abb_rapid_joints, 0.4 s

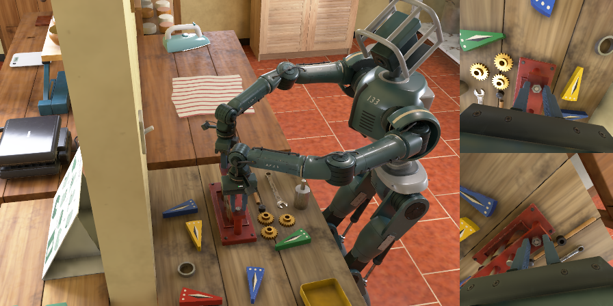R joints 97 -3 -118 37 -62 79 62, 610 -36 139, 1 0 -100, -45 -89 -1, 26. L joints 89 25 -92 55 90 -88 -61, 610 213 138, 0 1 -100, 100 -1 0, 26. Torso joints 408. Base. Camera 875 1459 1269, -15 -80 -58, -98 18 1
T_ROB_R: MoveAbsJ [97.2,-3.2,-118.2,36.8,-62.4,79.0,62.3], vmax, fine, tool0;
T_ROB_R: g_MoveTo 26.1;
T_ROB_L: MoveAbsJ [89.3,25.0,-92.4,54.7,90.4,-87.7,-61.0], vmax, fine, tool0;
T_ROB_L: g_MoveTo 26.1;
Set_torso [408.3];
Set_base [0.0,0.0,0.0];

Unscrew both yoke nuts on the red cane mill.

T_ROB_R: MoveAbsJ [98.7,-4.2,-123.5,36.7,-57.0,77.5,111.7], vmax, fine, tool0;
T_ROB_L: MoveAbsJ [89.0,24.9,-91.6,54.8,89.5,-87.9,-111.0], vmax, fine, tool0;
Set_base [0.1,0.0,0.0];
